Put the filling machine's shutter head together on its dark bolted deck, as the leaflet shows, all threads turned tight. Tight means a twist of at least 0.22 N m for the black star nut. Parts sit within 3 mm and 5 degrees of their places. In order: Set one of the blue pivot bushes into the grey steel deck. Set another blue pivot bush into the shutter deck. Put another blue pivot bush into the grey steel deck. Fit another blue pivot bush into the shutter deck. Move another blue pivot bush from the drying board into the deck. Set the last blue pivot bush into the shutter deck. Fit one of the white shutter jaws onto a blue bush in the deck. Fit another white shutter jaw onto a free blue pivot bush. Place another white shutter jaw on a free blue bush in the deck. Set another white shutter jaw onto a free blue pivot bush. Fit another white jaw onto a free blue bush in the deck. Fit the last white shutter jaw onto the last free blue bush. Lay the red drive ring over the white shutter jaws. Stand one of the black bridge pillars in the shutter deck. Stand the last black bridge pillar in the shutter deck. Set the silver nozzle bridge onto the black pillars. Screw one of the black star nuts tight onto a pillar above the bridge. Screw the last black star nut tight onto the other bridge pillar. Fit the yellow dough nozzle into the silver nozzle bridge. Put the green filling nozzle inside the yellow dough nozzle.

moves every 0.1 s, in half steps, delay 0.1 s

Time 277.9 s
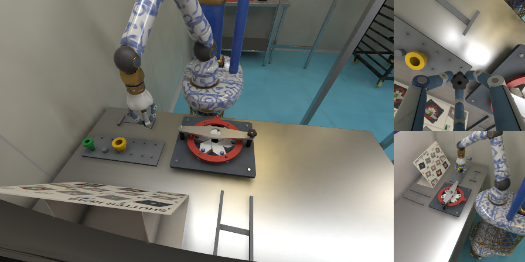C547 R450624380499600500600501499027t500478646i519511646m481511646e481518440

R596476494500410498500
R594478494500410498500
R588480494500416498500
R577484496500426498500
R559494495500444498500
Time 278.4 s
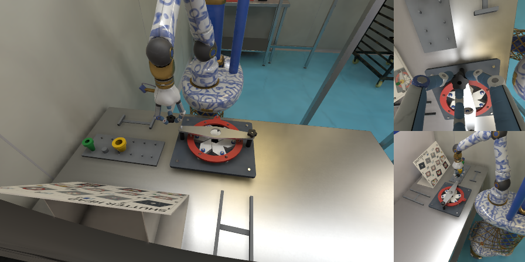C547 R475618378500600500571500571027t500478646i519511646m481511646e490513445

R538510497500464498500
R519516498498482500500
R506514499
R500508500
R498506500
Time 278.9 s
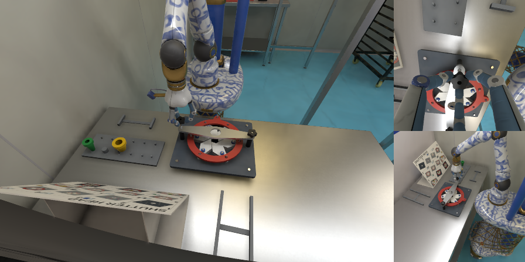C547 R482620377500600499552500585027t500478646i519511646m481511646e492513445

hold
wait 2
R500500500
R500502500497500503500
R500506500497500505500
R500508500
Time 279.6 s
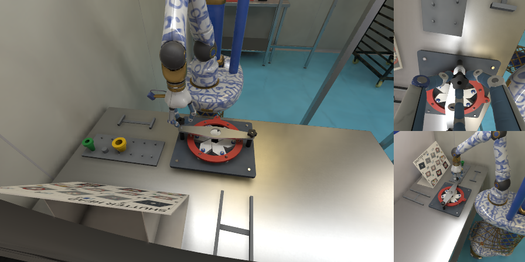C547 R482621377499600499553501585027t500478646i519511646m481511646e491513445

R500510502
R500512500
R500512500t500510496i489494495m512491494
R500512500
R500510500
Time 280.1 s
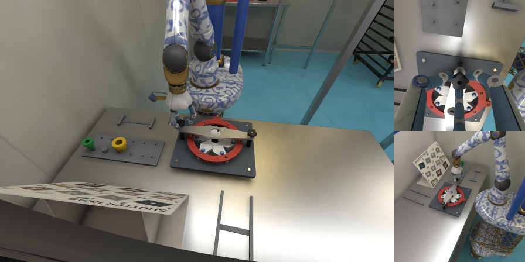C547 R482624377498600498553503585027t500478646i519511646m481511646e491513444

R500510500
R498510500
R498512500
R500512500
R500498500
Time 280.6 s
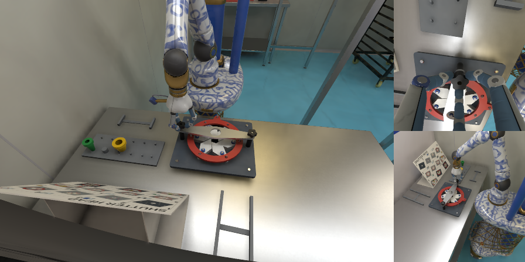C547 R482627377498600498552503585027t500479646i519511646m481510646e490514442

hold
hold
hold
hold
hold
R498500500500518500500t500512494i487492494m515491492
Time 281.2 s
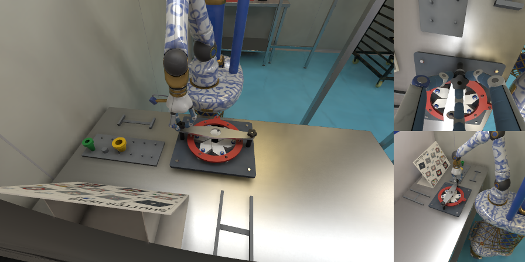C547 R482626377498600498553503585027t500479646i519511646m481510646e490514442

R498500500500542498500t500519490i479487488m523486486
R498500500499576498500t500520490i477487487m525485485
R500500502499602498500
R500500502500616498500
R500500502502618499500
